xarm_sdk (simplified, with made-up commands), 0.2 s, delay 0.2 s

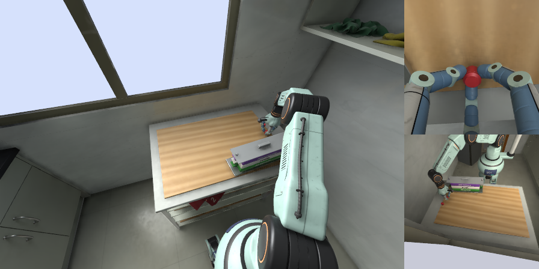R 496 -423 858, 0 0 -100, 79 -62 0, 18, tips 0 -16 146, 15 8 146, -15 8 146. Base. Camera 44 185 1552, 62 -21 -76, -32 -95 0
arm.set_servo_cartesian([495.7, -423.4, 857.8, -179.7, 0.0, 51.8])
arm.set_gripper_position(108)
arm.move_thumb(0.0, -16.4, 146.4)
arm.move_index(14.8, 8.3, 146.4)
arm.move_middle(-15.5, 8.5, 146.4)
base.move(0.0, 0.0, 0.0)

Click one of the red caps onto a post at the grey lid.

arm.set_servo_cartesian([471.1, -421.6, 927.5, -179.9, 0.0, 48.1])
arm.set_gripper_position(17)
arm.move_thumb(0.0, -7.6, 142.3)
arm.move_index(3.7, 2.3, 141.3)
arm.move_middle(-5.2, 2.9, 140.9)
base.move(-0.1, -0.1, 0.0)
